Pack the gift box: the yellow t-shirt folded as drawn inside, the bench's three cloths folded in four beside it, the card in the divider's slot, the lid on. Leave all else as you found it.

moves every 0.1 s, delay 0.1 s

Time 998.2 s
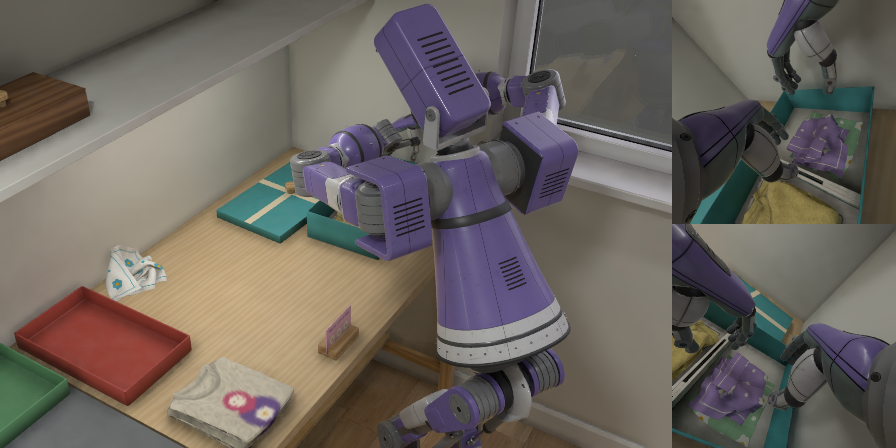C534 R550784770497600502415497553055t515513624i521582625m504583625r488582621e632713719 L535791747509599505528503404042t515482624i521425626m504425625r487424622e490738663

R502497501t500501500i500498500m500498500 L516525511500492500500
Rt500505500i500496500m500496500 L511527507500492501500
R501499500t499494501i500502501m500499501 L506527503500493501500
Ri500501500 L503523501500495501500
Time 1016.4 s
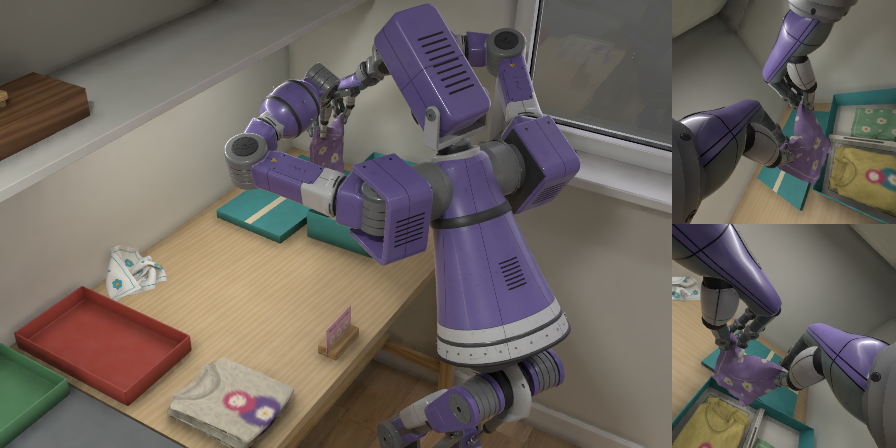C534 R504739735494600502414494551000t514539625i521553626m503552626r488547622e604686715 L492740717503600506522505403000t515463625i521448626m505449625r487453622e456713631

R467500468499498501500e470494493 L466501469
R467501469e468495491 L466502469
R466501468 L465501469500500501500
R464503464500501500500 L463503465500501501500e491504452
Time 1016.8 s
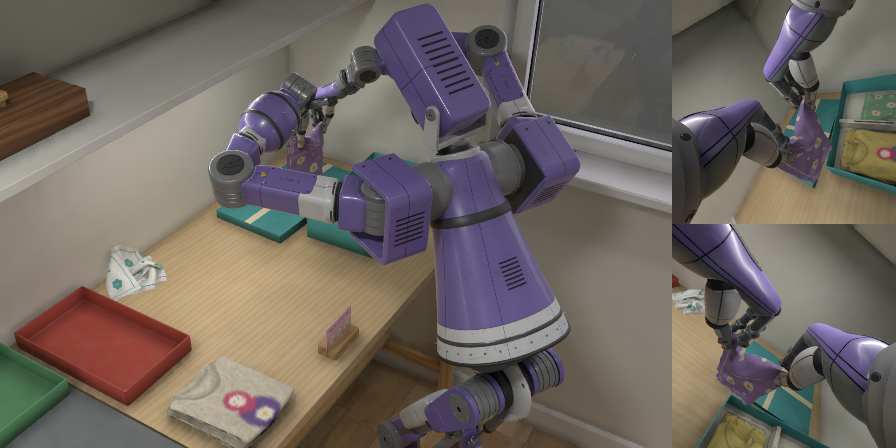C534 R491740722493600501413494549000t515539625i521553626m505552626r488547622e592683712 L478741704502600506523505403000t515463625i521448626m505449625r487453622e449714615

R461503461500502500500 L460503462e494502448
R461506460500503500500 L459505461499502500500
R461508461 L459507462499503500500
R463511465500502501500 L461510466
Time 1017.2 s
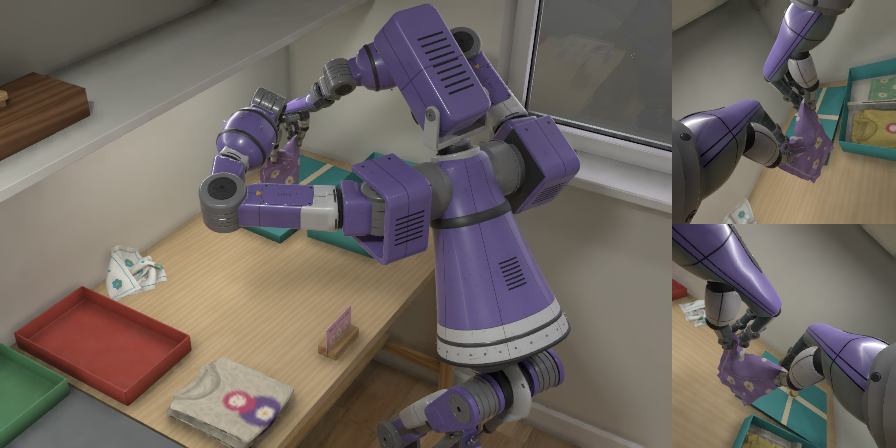C534 R475741706493600501414494551000t515539625i521553626m505552626r488547622e576682705 L462742688501600506521506402000t515463625i521448626m505449625r487453622e447716594

R467512471501502501500e466515484 L466511472500502500500
R474513481501502501500e474521491 L473513483500502500500
R481517492500502500500e481525497 L479516493500502500500i497523489
R486524501e487531503 L485523501
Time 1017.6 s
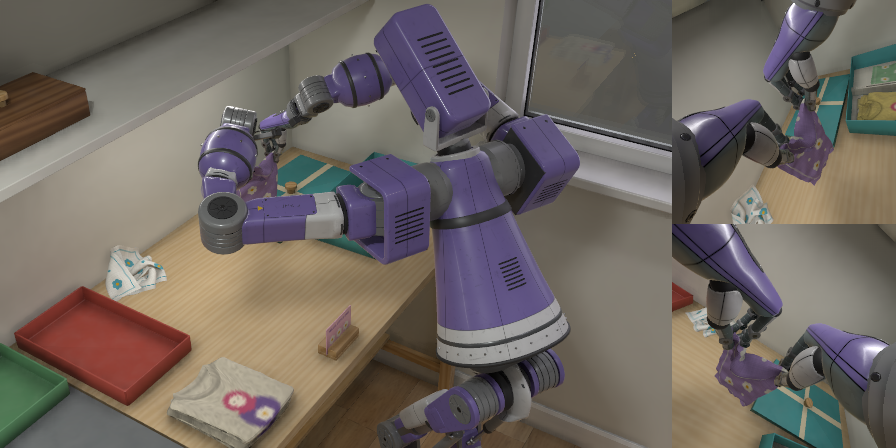C534 R463746695493600502416493553000t515539625i521553626m505552626r488547622e561688699 L449747678502600506518506402000t515463625i521448626m505449625r487453622e449718580

R490531505e490537507 L489530504
R493531506e494535508 L493531505
R496524505e497527505 L496523505e500506501
R498514503e500516504 L498513503e500501501
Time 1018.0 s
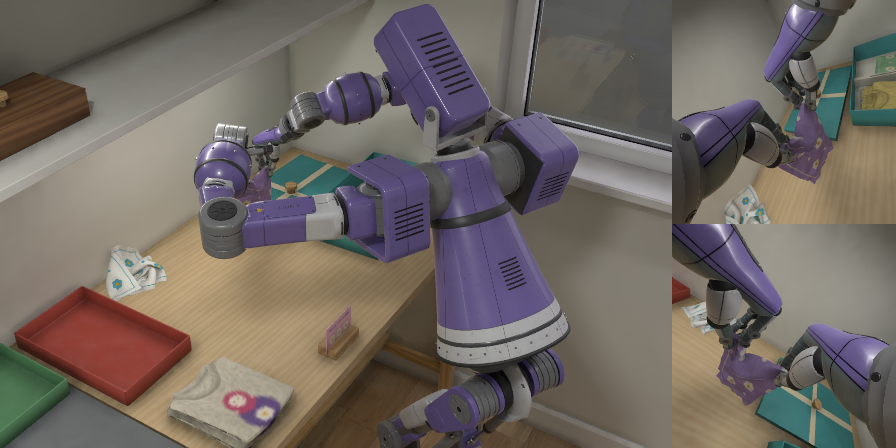C534 R459757697493600501416494554000t515539625i521553626m505552626r488547622e556701700 L445758680502600506517505402000t516462625i522448626m505449625r487453622e449720579

L499504502
L500502500
hold
hold
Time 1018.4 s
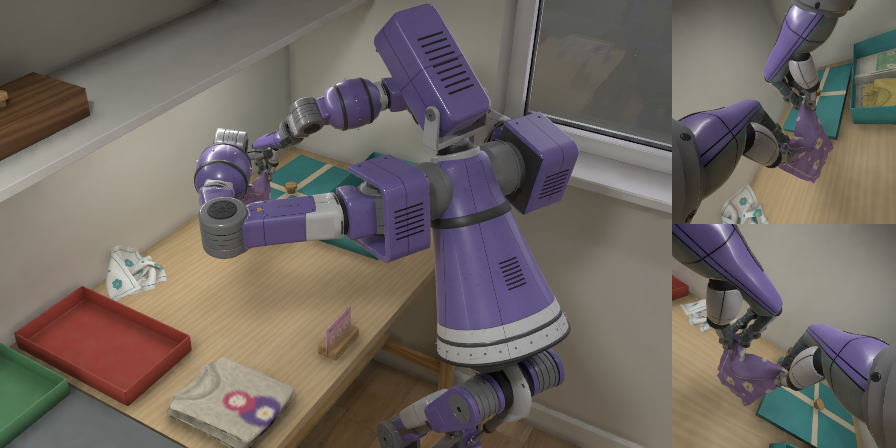C534 R458760697493600501416493554000t515539625i521553626m505552626r488547622e556705701 L444760680502600506517506402000t516462625i522448626m505449625r487453622e449721579

hold
hold
hold
hold
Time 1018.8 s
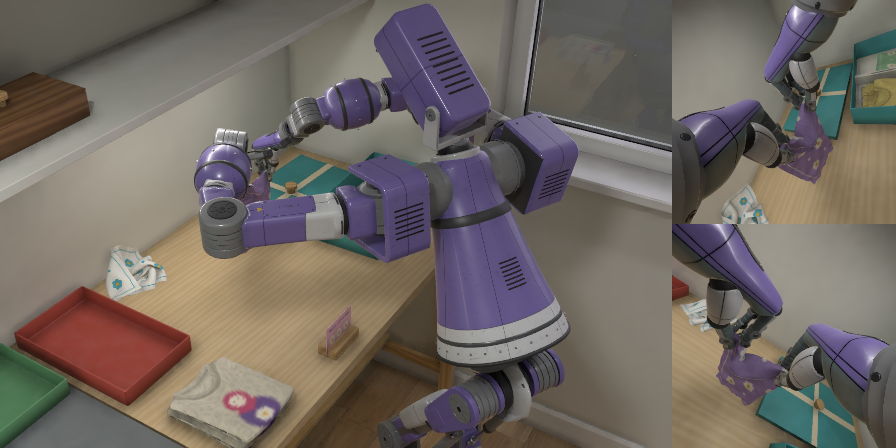C534 R458760697493600501416493554000t515539625i521553626m505552626r488547622e556705701 L444760680502600506517506402000t516462625i522448626m505449625r487453622e449721579

hold
R499504501500501500500 L499507501499501499500
R497509502e497513500 L498514503
R497515501499501499500e496519500 L499520503499501498500
R499519499499501499500e497523501 L501524501499502498500
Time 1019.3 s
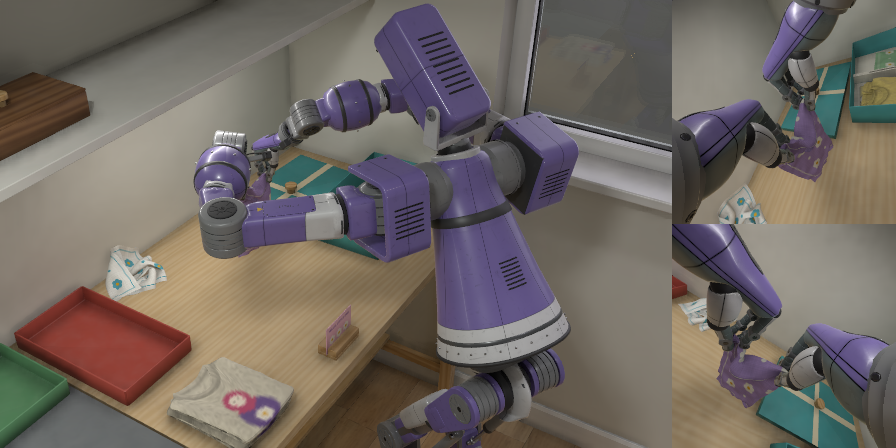C534 R458761698493600501417493555000t515539625i521553626m505552626r488547622e555707701 L444763681503600505517505402000t516462625i522448626m505449625r487453622e448721580

R505523495e502528505 L505526496
R510526491e506532507 L510526491
R514525488e510533508 L514525489
R515523487e508527506 L515524488
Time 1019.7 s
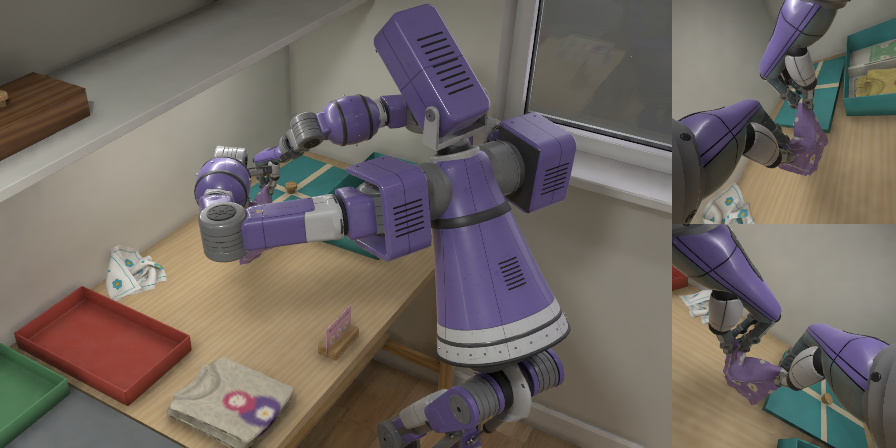C534 R459771696494600501417495555000t515539625i521552626m505552626r488547622e556718702 L446773680504600504515504401000t516462625i522448626m505449625r487453622e449723579

R517523486 L515522487
R517521486 L515520487
R518520485e509521504 L516519486
R518519485e509524503 L517518486501500499500
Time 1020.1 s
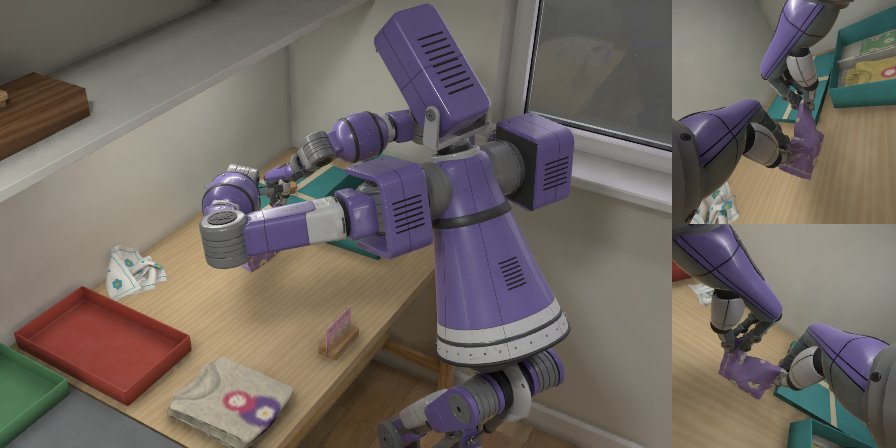C534 R465779691494600501417494556000t515539625i521552626m505552626r488547622e560727705 L451781675504600504515504401000t516462625i522448626m505449625r487453622e450724575

R518519484 L517518485
R518519484500500499500 L518517485
R518518484 L517515486
R519518484 L518516486
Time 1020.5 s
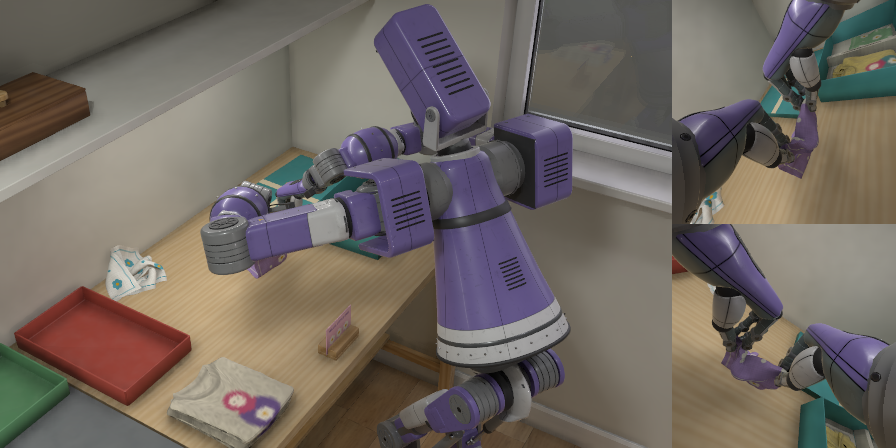C534 R474788684494600501417494556000t515539625i521552626m505552626r488547622e564735707 L459790669505600505515505401000t516462625i522448626m505449625r487453622e451725570

R520519485 L518517485
R519518484 L518516485
R518518484e505509500 L517516485
R518518484 L517516485
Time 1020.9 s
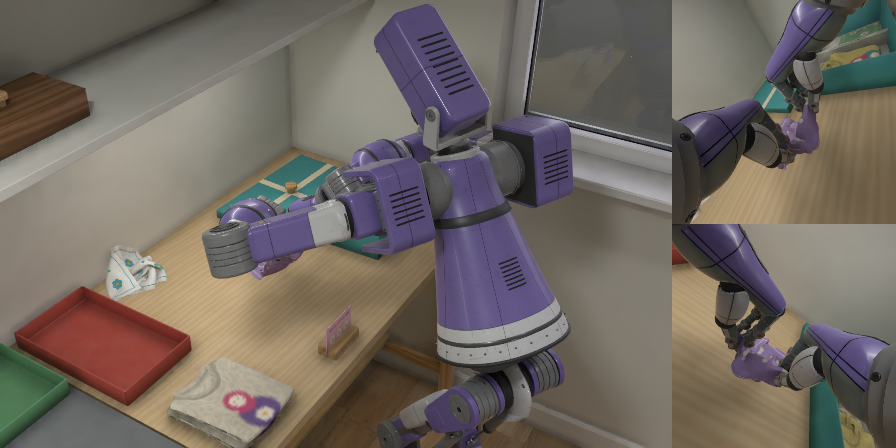C534 R481794678494600501417495556000t515539625i521552626m505552626r488547622e567741707 L466796663505600505515505401000t516462625i522448626m505449625r487453622e453725567

R517516486 L516514486
R516514486 L515513488
R512511489 L512510491
R509508492 L509507493
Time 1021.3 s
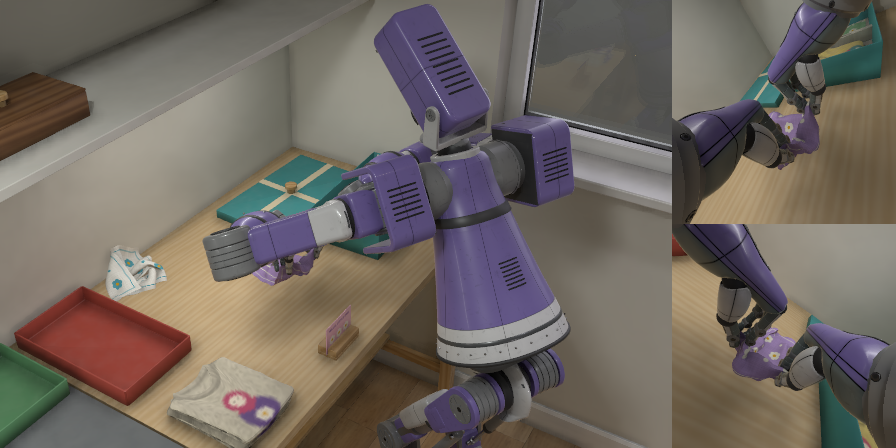C534 R488801672494600501417495556000t515539625i521552626m505552626r488547622e569745707 L473802657505600505515505401000t516462625i522448626m505449625r487453622e454725565

R505504496
L501501499
hold
hold
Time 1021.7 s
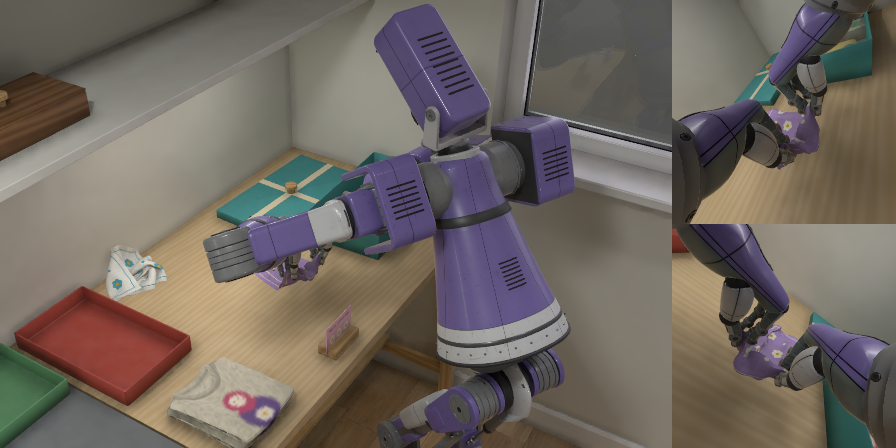C534 R491804669494600501417495556000t515539625i521552626m505552626r488547622e570747706 L476804655505600505515504401000t516462625i522448626m505449625r487453622e454725564

hold
R497496503 L498498502
R495492506 L497496503
R492490509 L495495506
R490490511e497490502 L492496508
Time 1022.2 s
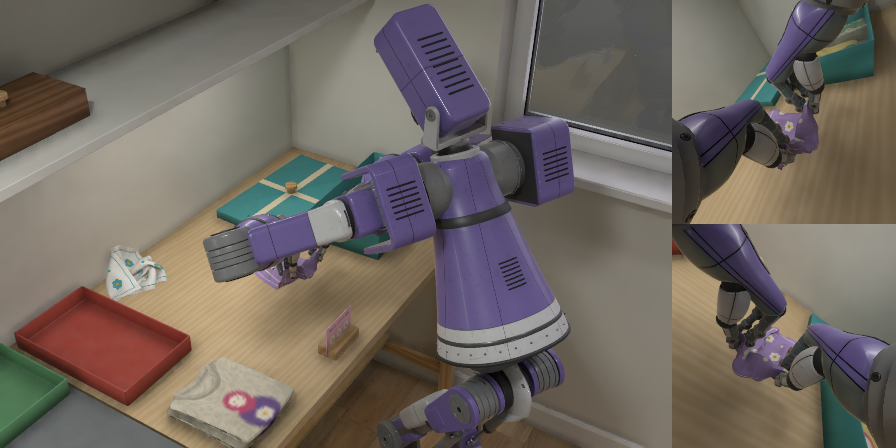C534 R490802670494600501417495556000t515539625i521552626m505552626r488547622e570746707 L475804656505600505515504401000t516462625i522448626m505449625r487453622e454725564

R486493513e496491501 L490498510
R485497514e496494500 L489500510
R484500514499500501500e497497499 L488501510499500501500
R484501514 L488502511
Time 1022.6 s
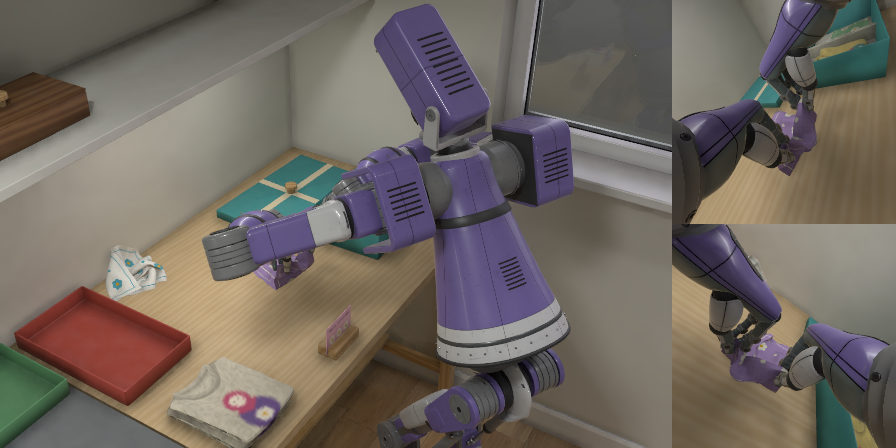C534 R485800675495600501417495556000t515539625i521552626m505552626r488547622e568743707 L471803659505600505515504401000t516462625i522448626m505449625r487453622e453726566

R485505515 L488505511
R485510514 L488507511
R486513513 L489509510
R488514511 L490510509
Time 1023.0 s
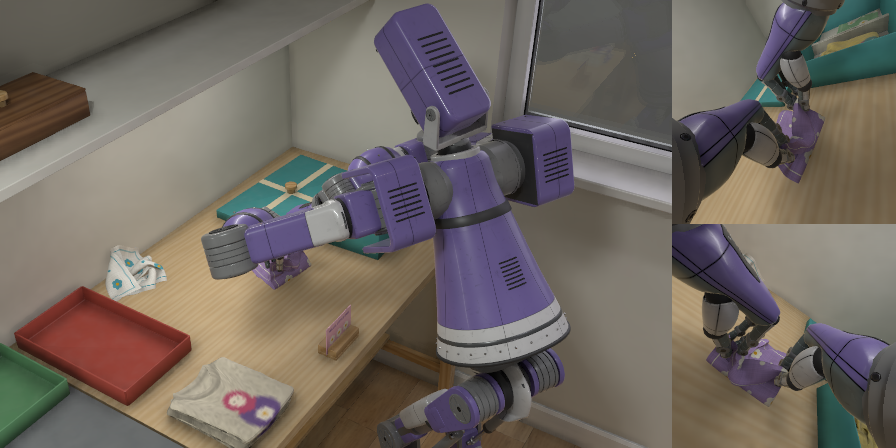C534 R478803682494600500417495556000t515539625i521552626m505552626r488547622e567743706 L466805665504600504515504401000t516462625i522448626m505449625r487453622e452728570

R490514510 L491511507
R491514508 L492510506
R493512505 L495509505
R496509503 L496507503
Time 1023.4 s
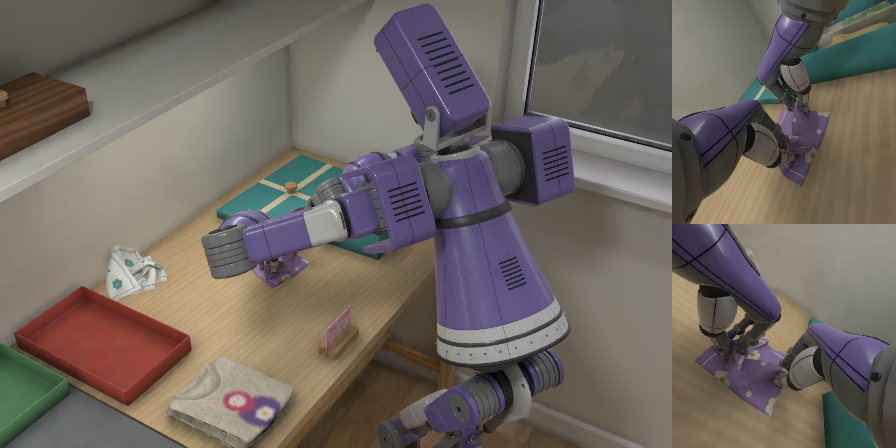C534 R473808685494600500417495556000t515539625i521552626m505552626r488547622e565746703 L462809668505600504515504401000t516462625i522448626m505449625r487453622e451731574

R498504502 L498504501
Re499498500
R500500500
hold
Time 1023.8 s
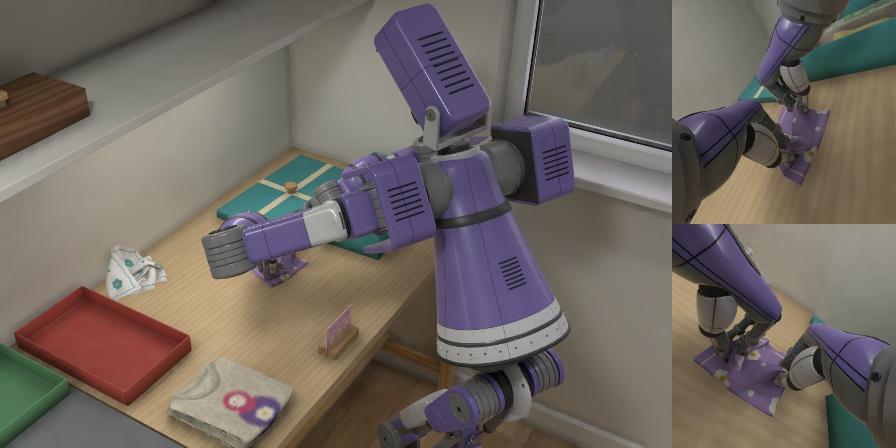C534 R472810686494600500417495556000t515539625i521552626m505552626r488547622e564747702 L462811668504600504515504401000t516462625i522448626m505449625r487453622e451732575

hold
hold
R502497499 L501498499
R504495498 L503495497
R506492496 L505493495
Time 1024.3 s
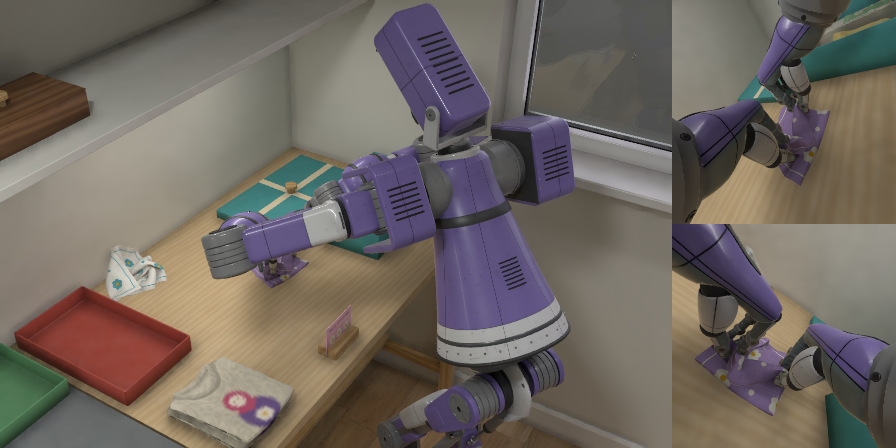C534 R473809686494600500417495556000t515539625i521552626m505552626r488547622e564747702 L462810668504600504515504401000t516462625i522448626m505449625r487453622e451732575

R507491494 L507492494
R509491493 L508493493
R510493492 L508495493
R511495491 L509497492
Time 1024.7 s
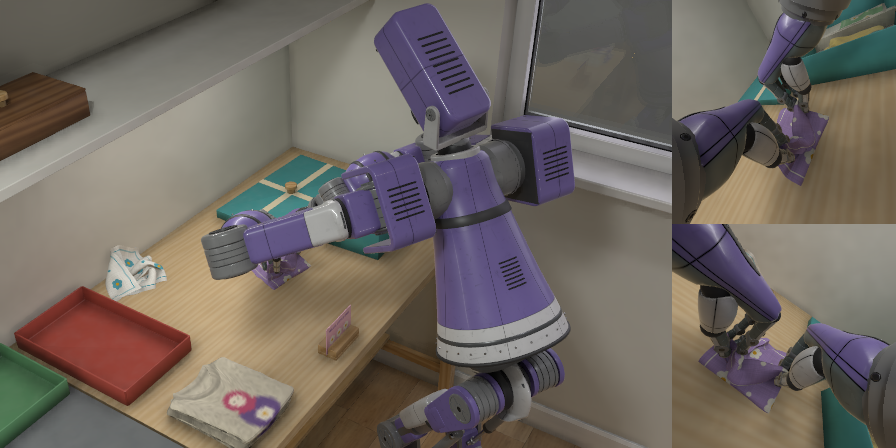C534 R476806683493600500417495556000t515539625i521552626m505552626r488547622e566746704 L465807665504600505515504401000t516462625i522448626m505449625r487453622e451730572

R511497490e503497504 L510498491
R512498489 L511500490
R511499491 L511501491
R506501495 L506501495
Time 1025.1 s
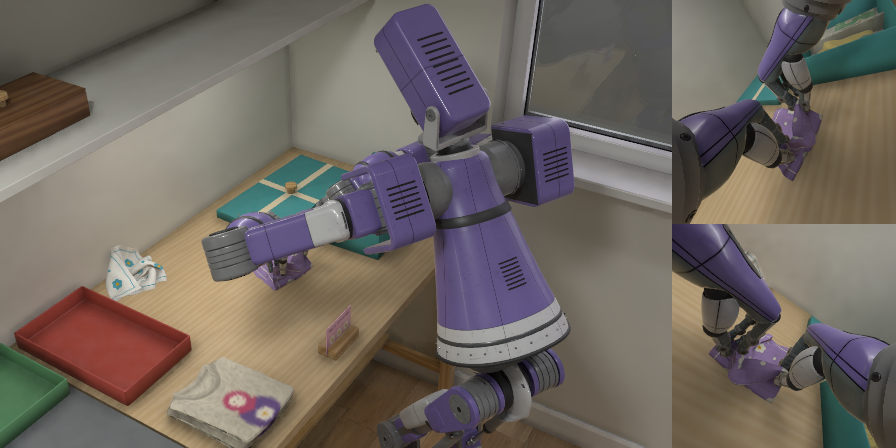C534 R481805679493600500417494556000t515539625i521552626m505552626r488547622e568745706 L469807662504600505515504401000t516462625i522448626m505449625r487453622e452729570

R500504501 L500503500
R494508506 L495506504
R490510508 L493508506
R490509508 L493507506
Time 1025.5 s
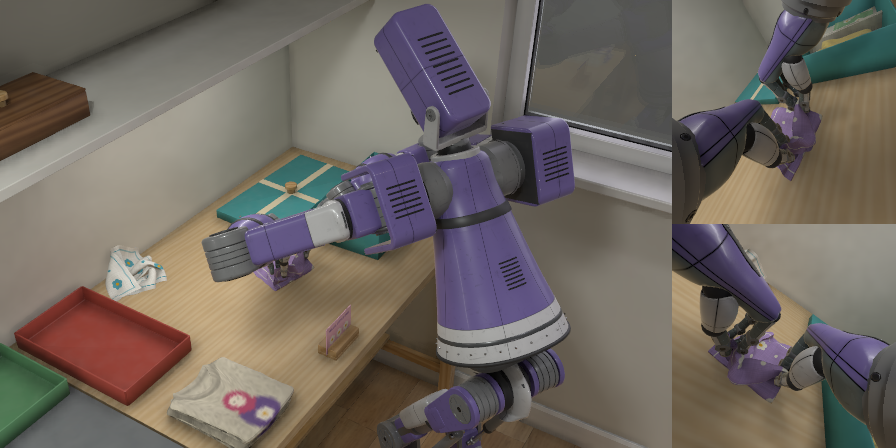C534 R480807680494600500417495556000t515539625i521552626m505552626r488547622e568746706 L469808662504600504515504401000t516462625i522448626m505449625r487453622e452729570

R492508507 L493506506
R494506505 L495505505
R496504503 L496504503
R498502502
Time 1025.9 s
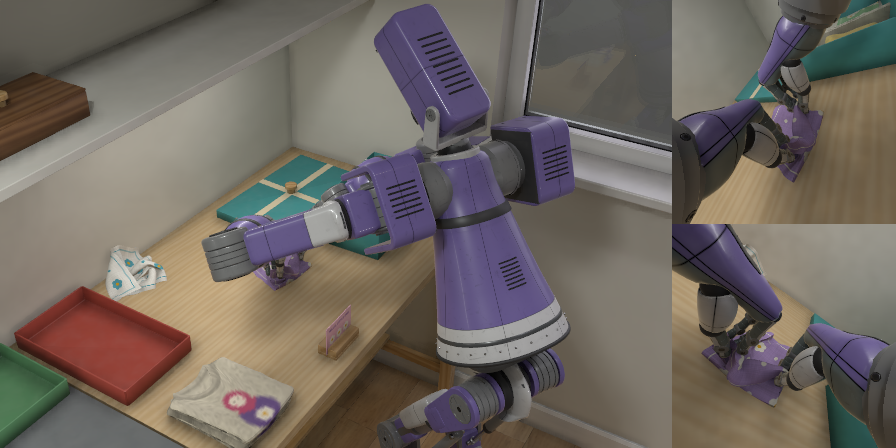C534 R477810682494600500417495556000t515539625i521552626m505552626r488547622e567748704 L466811664504600504515504401000t516462625i522448626m505449625r487453622e452731572

hold
hold
R501492499 L500493499
R501484497 L499486498
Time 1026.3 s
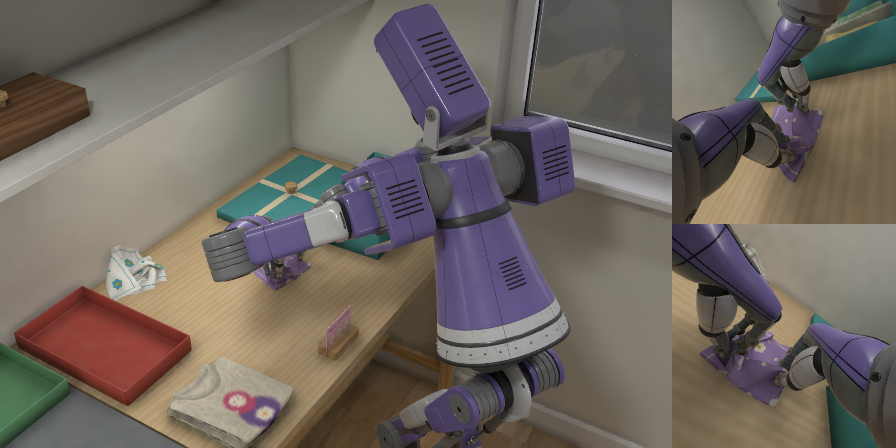C534 R477810682494600500417495556000t515539625i521552626m505552626r488547622e566748704 L466811664504600504515504401000t516462625i522448626m505449625r487453622e451731572

R501474496e498485505 L498478498
R502468496e497481506 L498472498
R501464498e498479506 L498468500
R500462499e497479505 L497466501
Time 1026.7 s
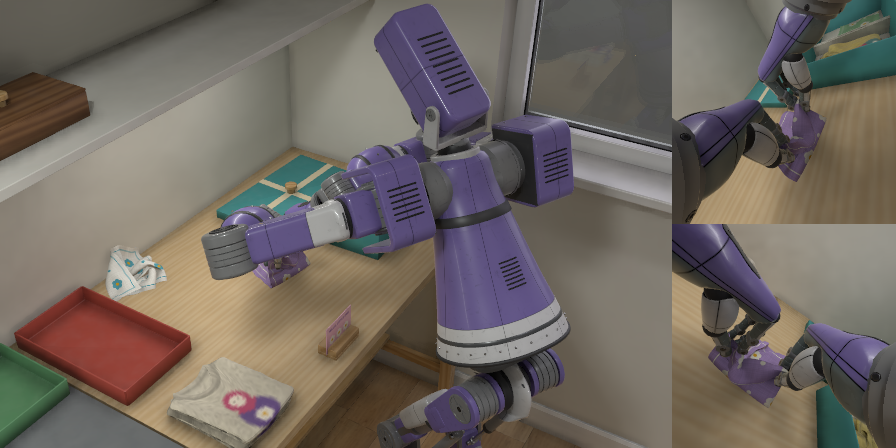C534 R477801681493600500417494556000t515539625i521552626m505552626r488547622e566743706 L466803664504600504515504401000t516462625i522448626m505449625r487453622e452728569

R498460501e497478505 L496464503
R496461503e496478504 L494464504
R496461503 L495463504
R499461501 L497463502
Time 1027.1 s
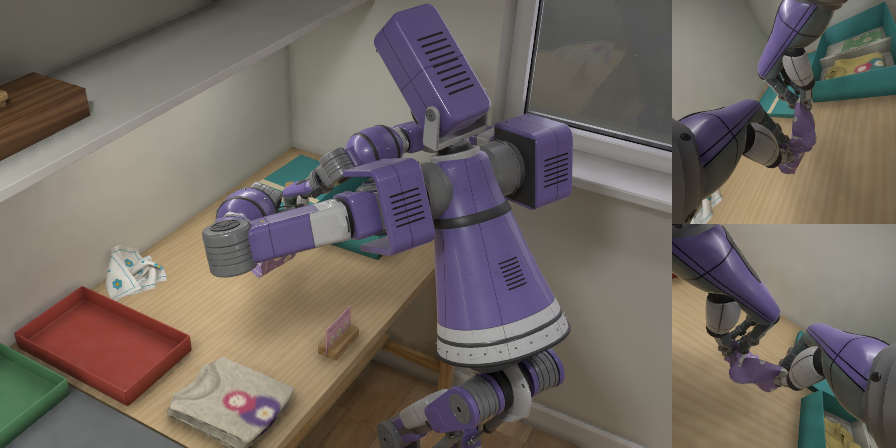C534 R477783681493600500417495556000t515539625i521552626m505552626r488547622e565734708 L464786665504600505515504401000t516462625i522448626m505449625r487453622e453723567

R504460497 L502461498
R508462494 L508463494
R511468491e500480502 L512469490
R513475489 L513476489
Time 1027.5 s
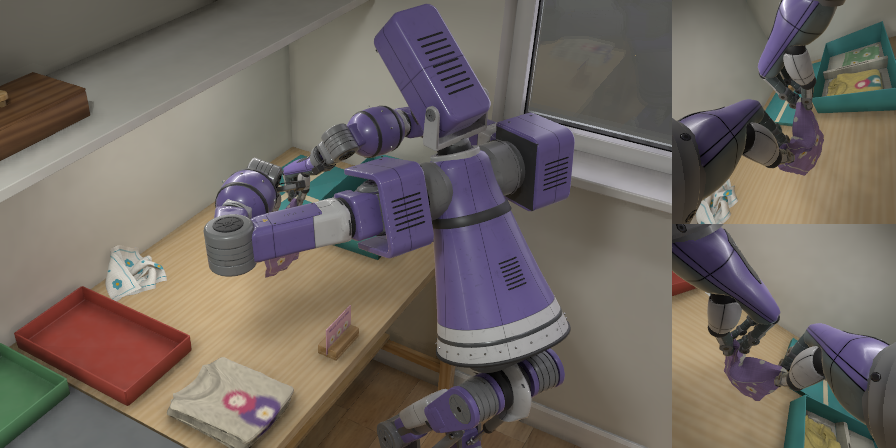C534 R478769680493600500417495556000t515539625i521552626m505552626r488547622e565726709 L465772664504600505515504401000t516462625i522448626m505449625r487453622e453720564

R513484489 L513484489
R512491491 L512491490
R507497495 L507497494
R503499498
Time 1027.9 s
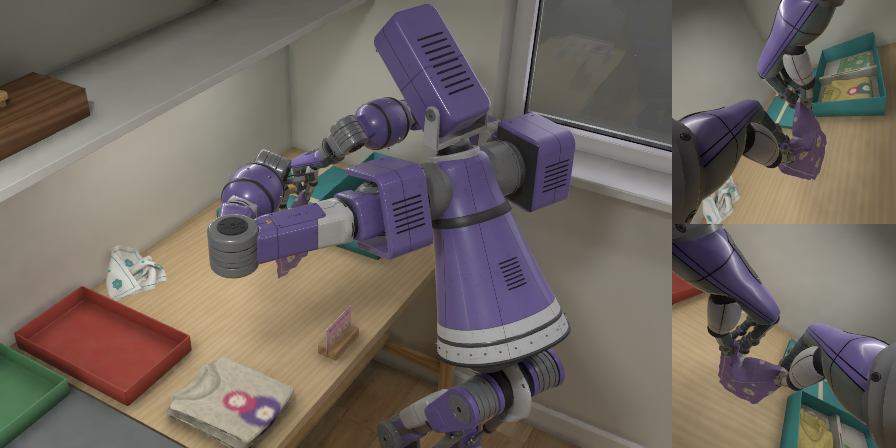C534 R484761676493600500417494556000t515539625i521552626m505552626r488547622e566721710 L470764659504600505515504401000t516462625i522448626m505449625r487453622e455718560

hold
hold
L500500500
hold
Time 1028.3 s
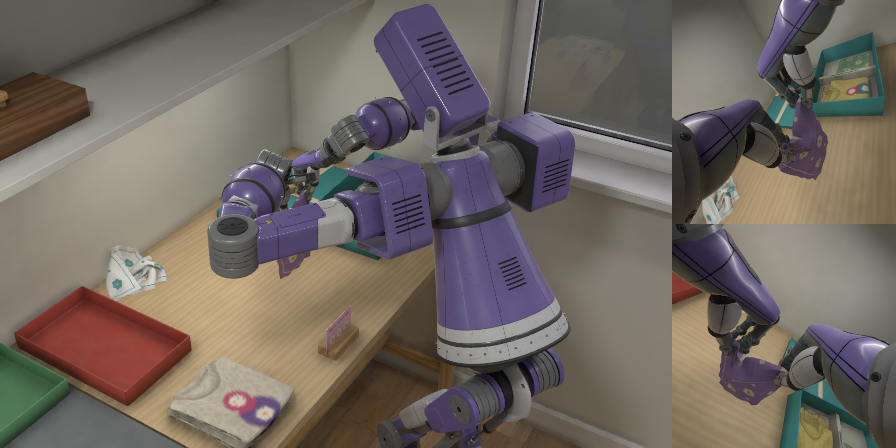C534 R484761675494600500417495556000t515539625i521552626m505552626r488547622e566721710 L471764659504600504515504401000t516462625i522448626m505449625r487453622e456717560

hold
hold
hold
hold
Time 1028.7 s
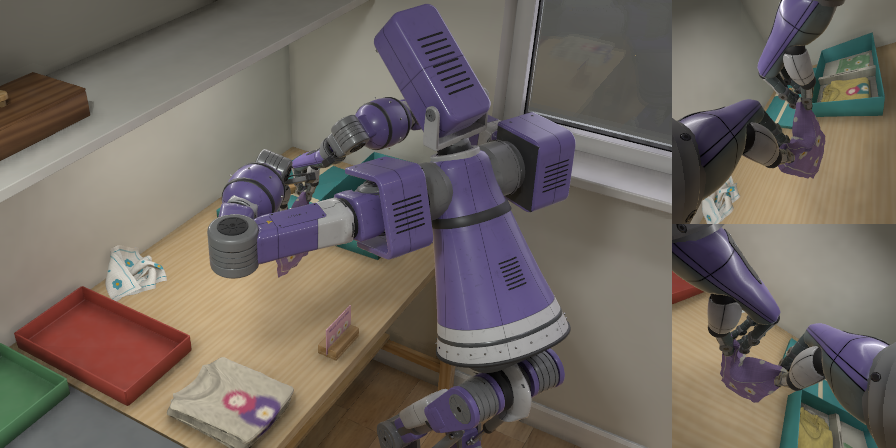C534 R484761675494600500417495556000t515539625i521552626m505552626r488547622e566721710 L471764659504600504515504401000t516462625i522448626m505449625r487453622e456717560

R501506500 L501507499
R501513499 L501513499
R498517501 L498517501
R494517505 L494518504
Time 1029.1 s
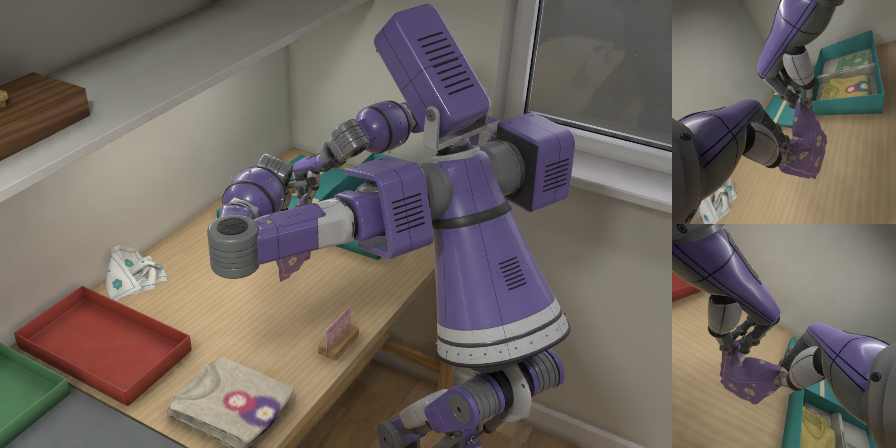C534 R484763675494600500417495556000t515539625i521552626m505552626r488547622e566723710 L471767659504600504515504401000t516462625i522448626m505449625r487453622e456718559

R488517511 L488518510
R483517515 L483516514
R482518516e495506496 L482517515
R483519515 L484519513
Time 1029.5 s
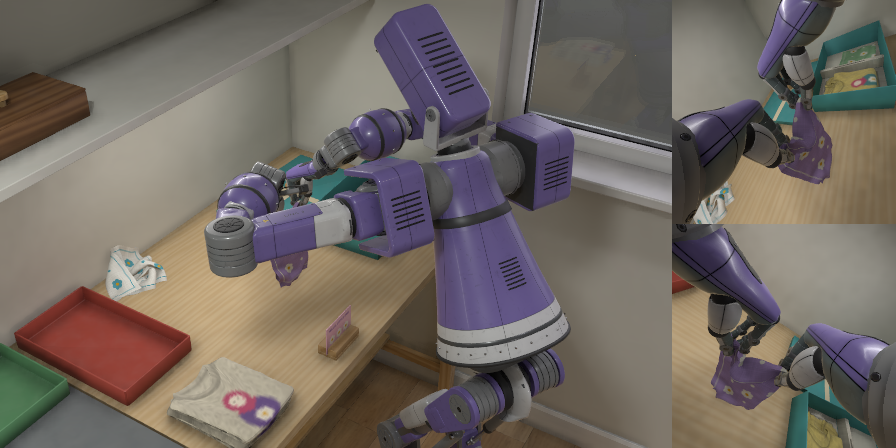C534 R478772680494600500417495556000t515539625i521552626m505552626r488547622e565727709 L465775664505600504515503401000t516462625i522448626m505449625r487453622e454720563

R484519514 L485518512
R483520514 L485518512e495504513
R483520515 L485518513
R484520514 L484518513
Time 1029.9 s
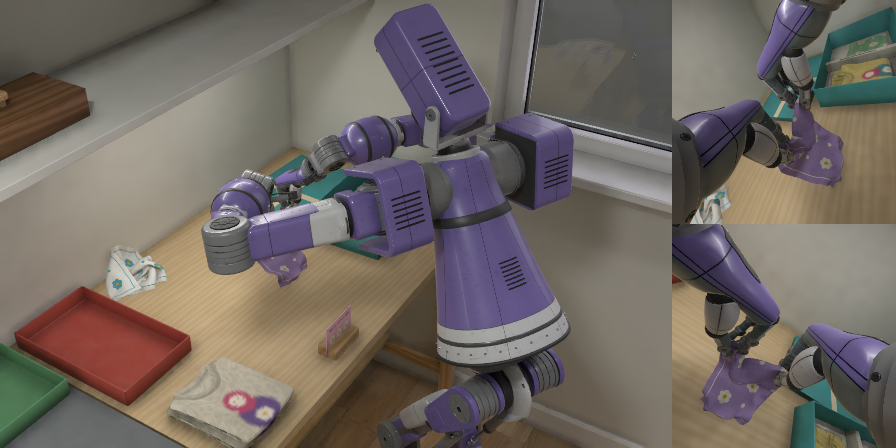C534 R472779685494600500417495556000t515539625i521552626m505552626r488547622e563730707 L460782668505600504515503401000t516462625i522448626m505449625r487453622e452723568

R484520514 L485519512
R484519514 L485517512
R483519514 L485517513
R483519515 L484517513
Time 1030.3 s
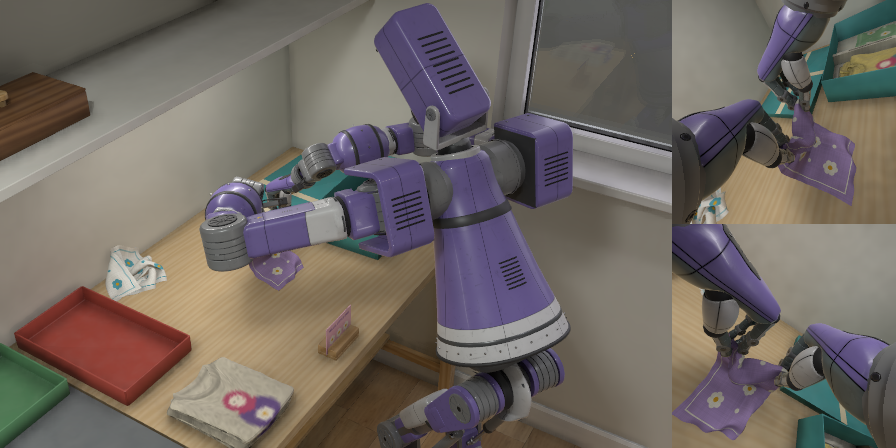C534 R466787691494600500417495556000t515539625i521552626m505552626r488547622e560734704 L454789673505600504515504401000t516462625i522448626m505449625r487453622e450726574

R483518515 L483517514
R483517515 L484516514
R482517515 L483516514
R482516514 L483514513
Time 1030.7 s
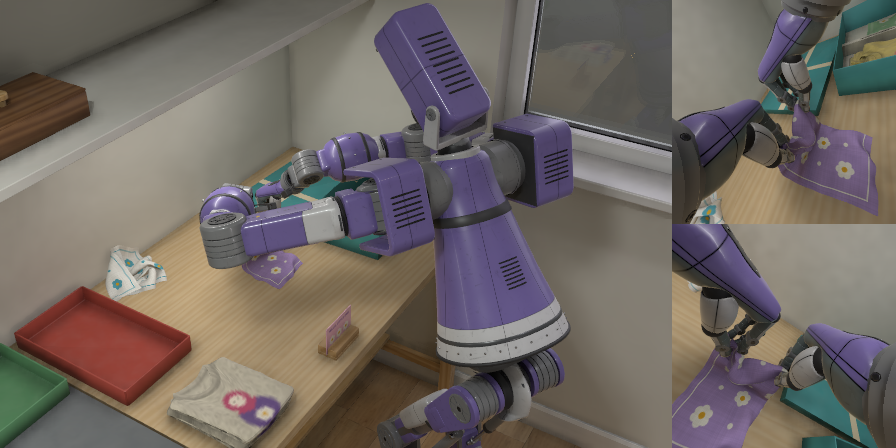C534 R458795697494600500417495556000t515539625i521552626m505552626r488547622e556738699 L446797680505600504515503401000t516462625i522448626m505449625r487453622e449729581

R483516514 L484513513
R485513513 L486512512e499505515
R488510510 L489509510e499502513
R491507507 L491506507
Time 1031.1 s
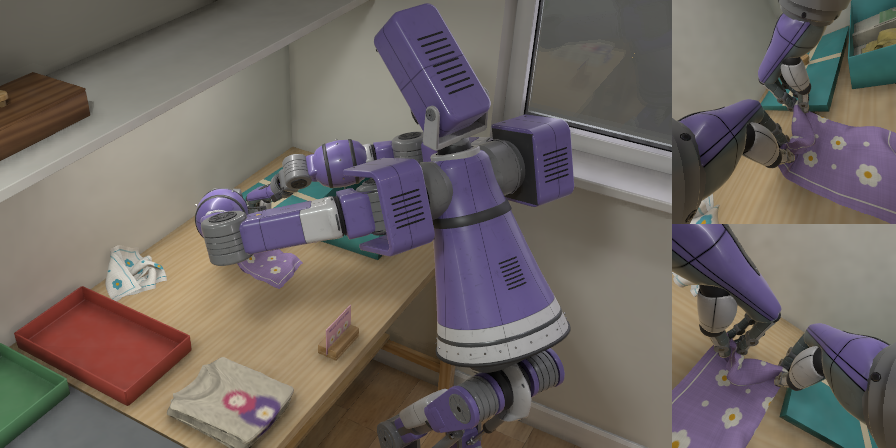C534 R452801702494600499417495556000t515539625i521552626m505552626r488547622e549741691 L440802685505600504515503401000t516462625i522448626m505449625r487453622e449732588

R495503504 L495503503
hold
hold
hold
hold
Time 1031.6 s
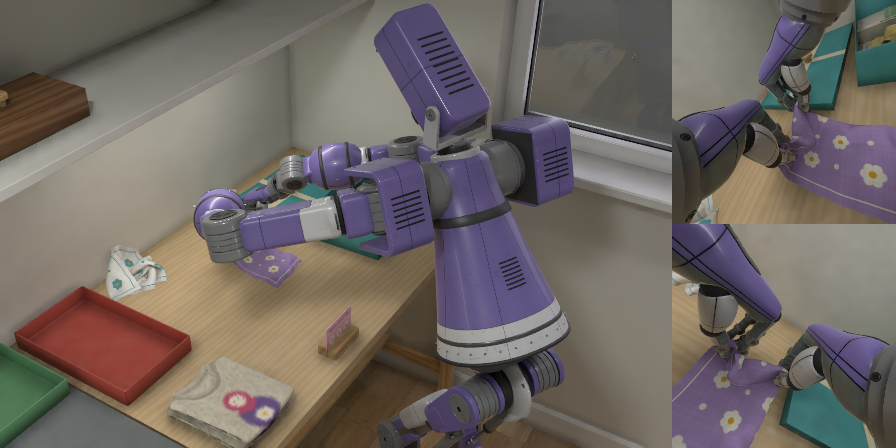C534 R449803704494600500417495556000t515539625i521552626m505552626r488547622e547741687 L438804687504600504515504401000t516462625i522448626m505449625r487453622e448733591

R502498497500499500500 L502500497500499500500
R506496494500498500500 L505500495500498500500
R510496491500498500500e512497517 L509500492500497500500
R514499488500498500500 L512502490
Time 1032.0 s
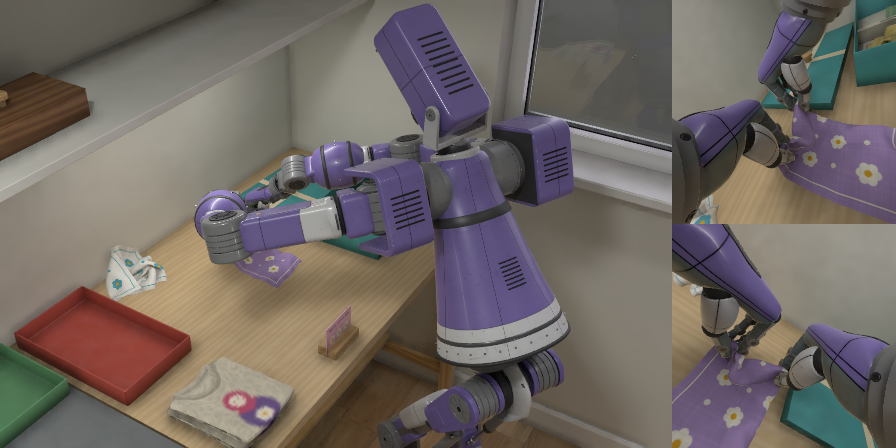C534 R451802703494600500416495554000t515539625i521552626m505552626r488547622e548741689 L439804685504600505517504402000t516462625i522448626m505449625r487453622e448733589

R516502487 L513504489500499500500
R516505488e515512511 L513506490
R515508489e513514507 L512507490
R514511489 L512508491
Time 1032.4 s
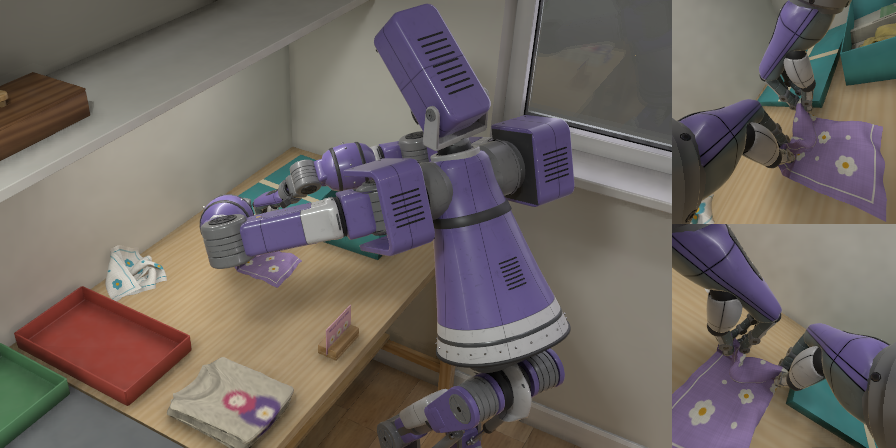C534 R457803697493600500415494553000t515539625i521552626m505552626r488547622e554743696 L445805681504600505519504402000t516462625i522448626m505449625r487453622e449732585

R513513490 L511510492
R511514492 L510510493
R508512494 L508509495
R505509497500500499500 L505506497
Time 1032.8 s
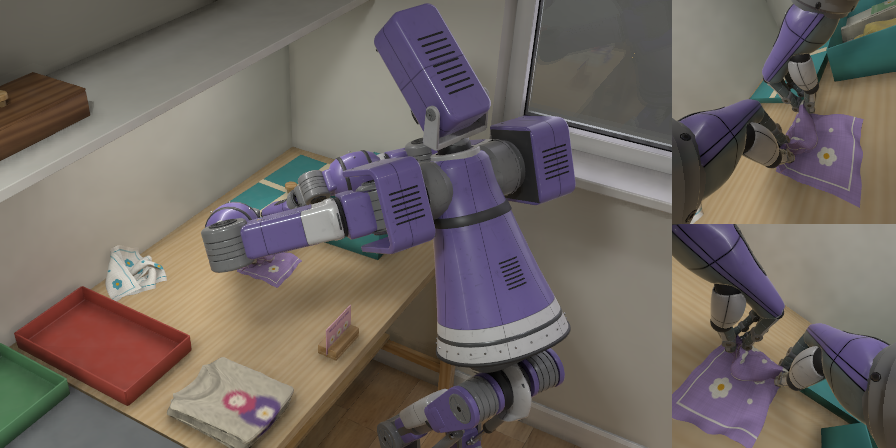C534 R462808694493600500415495553000t515539625i521552626m505552626r488547622e559747697 L449809678504600505519504402000t516462625i522448626m505449625r487453622e449733583

R503505498
R501502499
L500500500
hold
hold
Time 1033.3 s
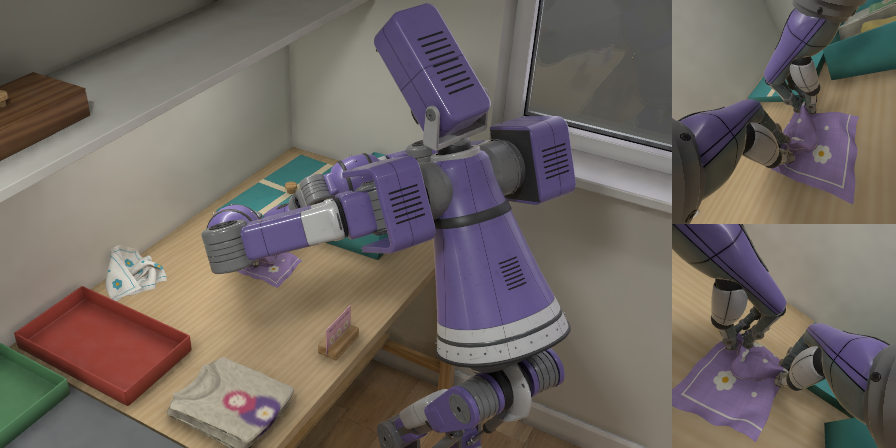C534 R463810693494600500415495553000t515539625i521552626m505552626r488547622e559749697 L450810677504600505519504402000t516462625i522448626m505449625r487453622e450734582

R501500499t504532485i498481492m500491495r500502500 L500500499t503468485i497519491m500507496r500498500
R502500498t502513493i500496497m499503497r500507500 L500500498t501486493i498504497m499496498r500493500
R503501498t500491498i500513500m499518500r499518501 L500501497t499508499i499487500m499486500r499483500
R503501498t500483499i499518500m500521501r500520501e504505501 L501501497t499517500i499482500m500482501r500481500
R503501498t500479500i499518499m500517500r500514500e504508500 L501501497t500520501i500482499m500485501r501487500
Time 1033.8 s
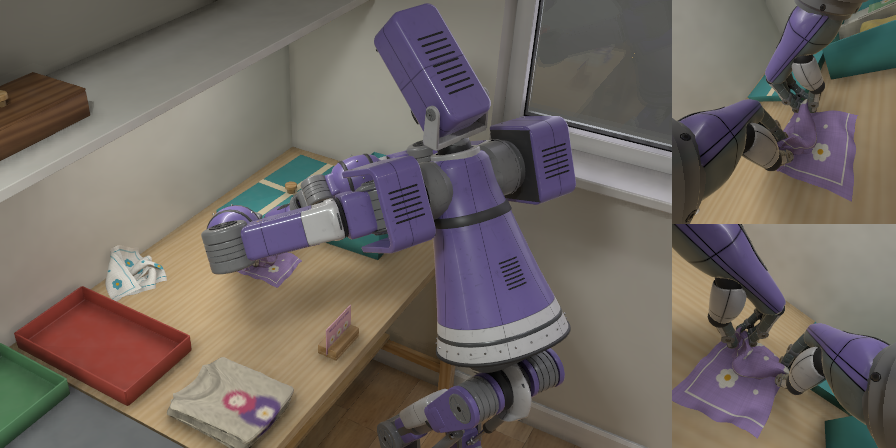C534 R464810693494600500415495553008t515537623i522558626m504562626r487559622e560749698 L450811676504600505519504402008t515463624i521441626m504440625r487441622e450734582

R503501498t500488501i499511499m500506499r501509499e504508499 Lt500511500i500490499r501491500
R503500499i500504499r500506499e504505500 L500500497i500497499r500495500
R503501499i500501500 L500500497t500499500i500501500
R503501499 L500501497
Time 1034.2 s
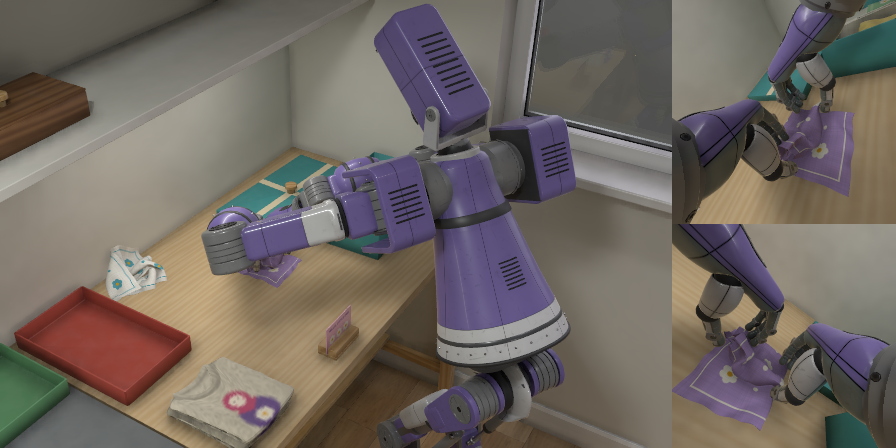C534 R465811692494600500415495553037t515521624i521572625m504573625r488571622e562752698 L450811675504600505519504402036t515478624i521428625m504428626r488430622e450734581

R502500498 L500500498
R503501498 L501501497
R503501498 L501501497
R503501498 L501501497
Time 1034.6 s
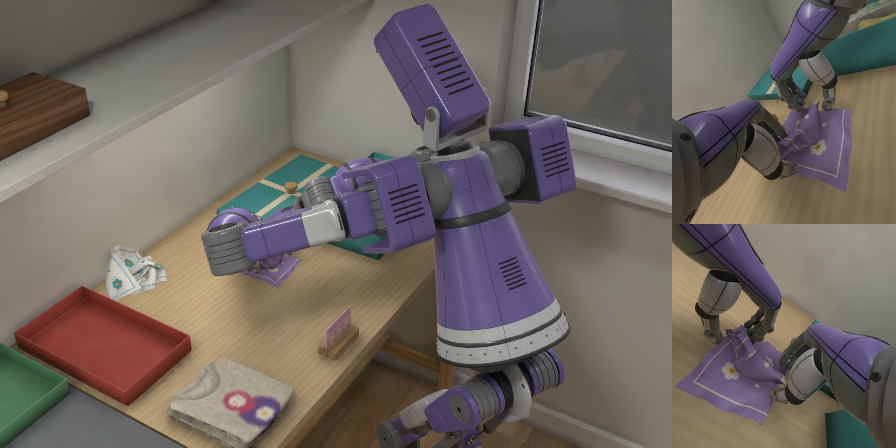C534 R467811691494600500415495553037t515521624i521572625m504573625r487573621e562752698 L450811674504600505519504402034t515478625i521429625m504428626r487429622e450733580

R502500498 L501500498
R502501499
hold
hold
